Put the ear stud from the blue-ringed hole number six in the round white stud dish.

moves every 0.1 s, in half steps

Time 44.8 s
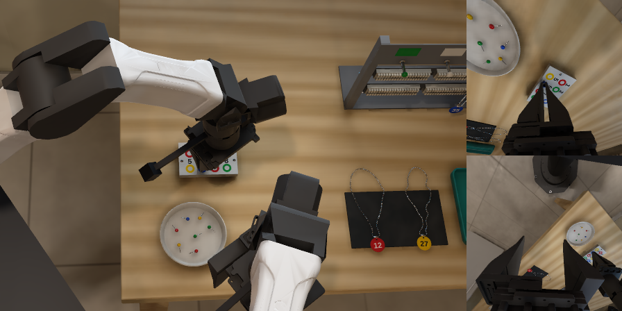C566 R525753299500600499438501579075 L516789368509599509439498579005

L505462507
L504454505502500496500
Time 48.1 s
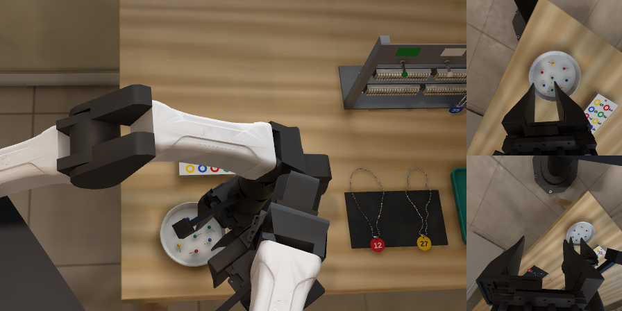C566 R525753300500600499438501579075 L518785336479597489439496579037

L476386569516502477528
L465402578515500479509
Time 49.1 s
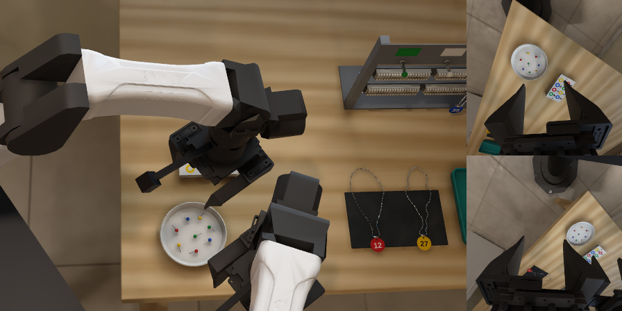C566 R525753300500600499438501579075 L511764350494600500440496580075

hold
hold
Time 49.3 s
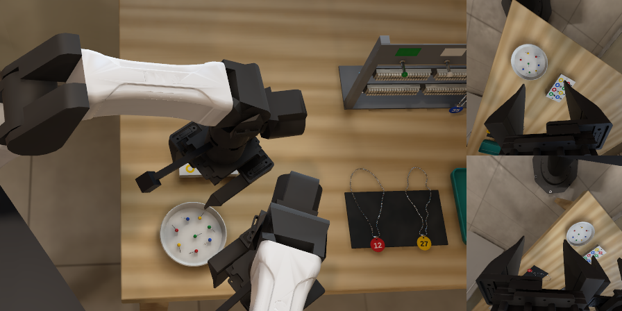C566 R525753300500600499438501579075 L511764350494600500440496580075

hold
hold
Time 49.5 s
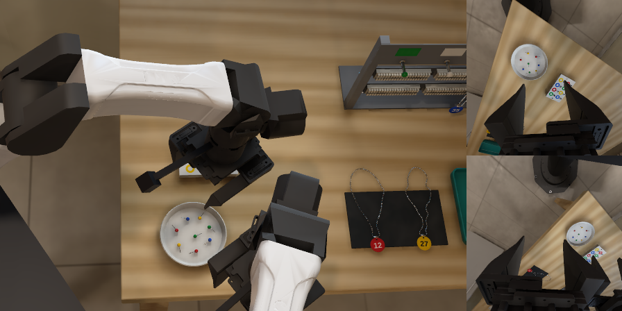C566 R525753300500600499438501579075 L511764350494600500440496580075

done
